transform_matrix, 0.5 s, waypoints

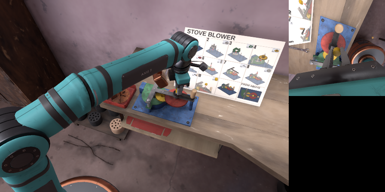R 723 -118 946, -1 0 -100, -68 -73 1, 23. Camera 235 -382 1583, 45 44 -77, 63 -78 -7
matrix: 0.730 -0.684 -0.006 0.723 -0.684 -0.730 -0.002 -0.118 -0.002 0.006 -1.000 0.946; gripper: 0.023

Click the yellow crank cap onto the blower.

matrix: 0.730 -0.683 -0.001 0.733 -0.683 -0.730 0.003 -0.106 -0.003 -0.001 -1.000 0.942; gripper: 0.014
